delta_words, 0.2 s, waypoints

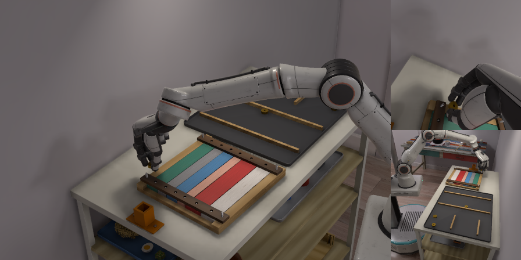R -174 1044 1405, 0 100 -1, -55 0 83, 16, tips 22 47 176, 34 83 178, 8 85 178, -14 61 79, -31 60 72. Base. Camera 1132, -2 55 83, 100 4 0

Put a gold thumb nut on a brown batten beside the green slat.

R left 16 down 7 near 11 tipaway 0 close 15t499509497i499496498m501494497r500500500l501499500 B500501500
